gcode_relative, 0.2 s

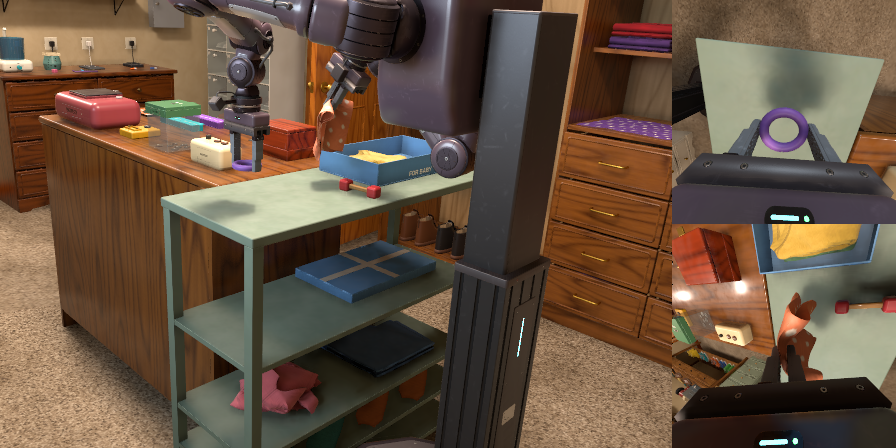R 502 -132 1116, 47 14 -87, -88 0 -47, 9. L 483 151 1007, 0 0 -100, 100 0 0, 66. Base. Camera -654 1027 1362, 65 -68 -33, -71 -70 5

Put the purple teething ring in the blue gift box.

T1 G91 G1 X0.0 Y0.0 Z0.0 A0.0 B0.0 C0.0 S5.6
T2 G91 G1 X0.0 Y0.4 Z-0.1 A0.0 B0.0 C0.0 S56.2
M100 (base) 0.2 -1.1 0.0
